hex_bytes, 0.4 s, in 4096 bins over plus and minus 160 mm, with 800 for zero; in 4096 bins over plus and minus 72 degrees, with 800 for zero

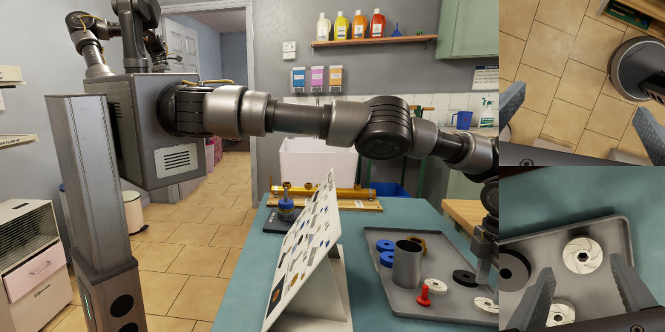R 498 436 536, 0 100 -1, -19 -1 -98, 56. L -364 28 1383, 20 98 -1, -4 0 -100, 110. Base. Camera 490, -1 27 96, 100 3 0

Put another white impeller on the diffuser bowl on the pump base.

80A8089958008008007DE800800800800800800000800800800
